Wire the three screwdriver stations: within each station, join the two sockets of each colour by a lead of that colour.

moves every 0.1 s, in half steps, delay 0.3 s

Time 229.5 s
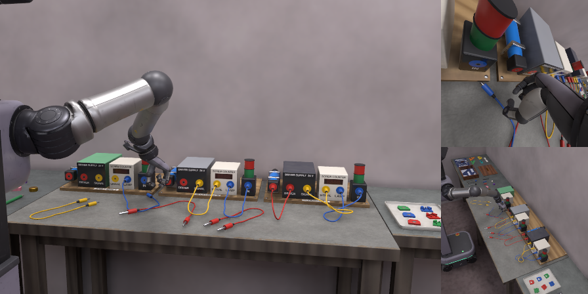C511 R452604618486599491582517555006t514526590i515553591m505537562r492534555e462517548

hold
hold
hold
R491506495506500490500
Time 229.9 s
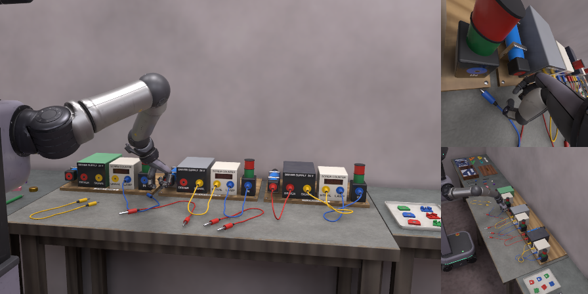C511 R453607620488599493584514552007t515526590i515553591m505537563r492534556e460518551

R484512494513502480500
R477520494515502472500
R473524495516500470500
R475528494517500472500
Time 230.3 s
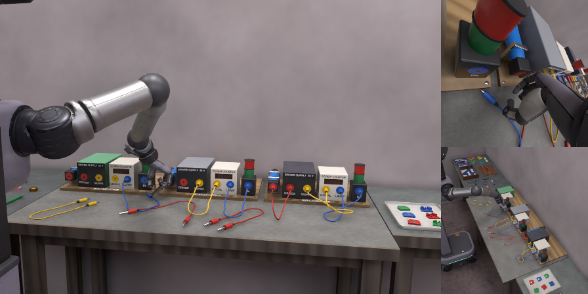C511 R452608620490599494584511553007t515525590i515554591m505537563r492534556e460518551

R478528495517500476500
R484522494512500483500
R492516497
R495508498
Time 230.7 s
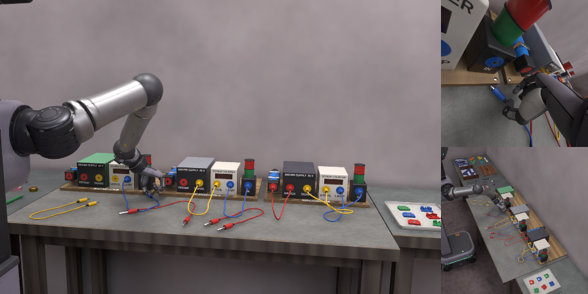C511 R449612619506600504585493552007t515525590i515554591m505537563r492534556e455518556

hold
hold
hold
hold
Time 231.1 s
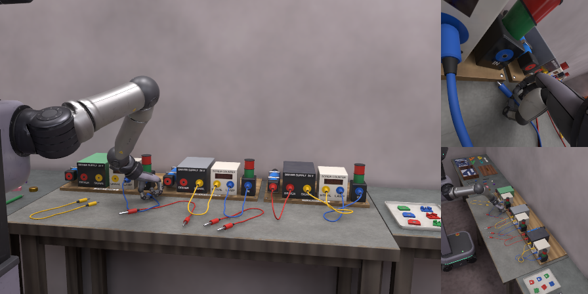C511 R448615619512599507584486552007t515525590i515554591m505537563r492534556e452520560

Rt500504500i500496500
hold
R499496498i500495500
Rt500503500i501495500
Ri501495500
Ri501495500
Rt500503500i500495500
